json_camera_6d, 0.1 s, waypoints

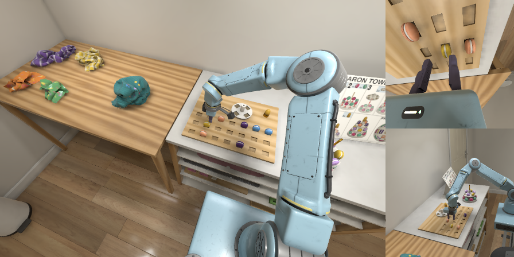R 88 -44 791, 1 58 82, -34 77 -54, 36. Base. Camera 712, 0 -57 -82
{"arm": {"position": [0.088, -0.044, 0.791], "rotation": [0.941, 0.272, -0.201, -0.338, 0.770, -0.541], "gripper": 0.036}, "base": [0.000, 0.000, 0.000]}

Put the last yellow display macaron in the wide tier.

{"arm": {"position": [0.069, -0.037, 0.809], "rotation": [0.941, 0.275, -0.200, -0.339, 0.771, -0.539], "gripper": 0.036}, "base": [0.000, 0.000, 0.000]}
